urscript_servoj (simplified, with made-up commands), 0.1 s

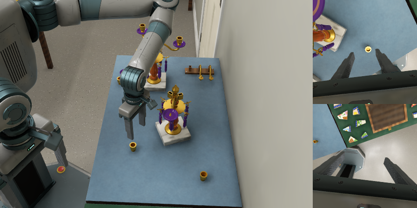R joints 109 47 -87 122 -70 97 -103, 478 -211 1180, 0 0 -100, 0 -100 0, 128. L joints 84 51 -110 131 71 -75 82, 430 241 879, -1 2 -100, -4 -100 -2, 68. Torso joints 767. Base. Camera 893 -414 1821, -35 61 -71, 87 50 0
right: servoj([1.9110, 0.8155, -1.5271, 2.1333, -1.2177, 1.6892, -1.7968])
right: rq_move(0)
left: servoj([1.4693, 0.8862, -1.9193, 2.2899, 1.2346, -1.3172, 1.4252])
left: rq_move(119)
set_torso([0.767])
set_base([0.000, 0.000, 0.0000])

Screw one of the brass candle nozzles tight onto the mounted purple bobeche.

right: servoj([1.9109, 0.8158, -1.5272, 2.1344, -1.2176, 1.6889, -1.7959])
left: servoj([1.3460, 0.8582, -1.9522, 2.2582, 1.0810, -1.2512, 1.5776])
set_base([0.000, 0.000, -0.0003])
